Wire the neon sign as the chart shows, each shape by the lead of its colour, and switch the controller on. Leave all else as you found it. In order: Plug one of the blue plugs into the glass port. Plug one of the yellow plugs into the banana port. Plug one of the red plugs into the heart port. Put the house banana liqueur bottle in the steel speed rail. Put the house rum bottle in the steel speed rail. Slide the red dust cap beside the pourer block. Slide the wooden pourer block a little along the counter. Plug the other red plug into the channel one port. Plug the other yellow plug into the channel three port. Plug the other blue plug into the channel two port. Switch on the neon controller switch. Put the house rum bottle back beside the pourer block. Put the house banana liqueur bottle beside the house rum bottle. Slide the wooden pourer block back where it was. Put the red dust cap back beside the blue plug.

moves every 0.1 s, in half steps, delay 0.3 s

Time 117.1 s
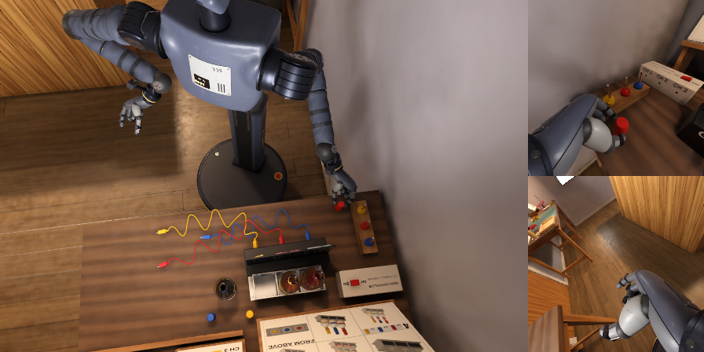C569 R385796413474556422421535551053t515500624i515593625m506543574r490540566l478539559e357732473 L585825351486577437402500522011t515471625i515434625m506456565r490459558l478460553e550753455

L499502498
hold
hold
Lt501493499i501506499
Lt500498500i500502500
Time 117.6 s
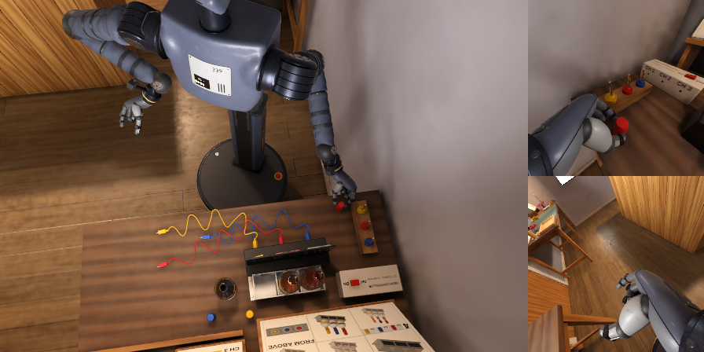C569 R385796413474556422421535551053t515500624i515593625m506543574r490540566l478539559e357732473 L585827350486577437402500522011t515471625i515434625m506455564r490458558l478459552e550754455

Lt500501500i500499500
Lt500502500i500498500
Lt500503500i500497500
Lt500504500i500496500
Lt500511500i500490500m500501504r500500503l501502502
Li500492499m500500506r500500504l501502503
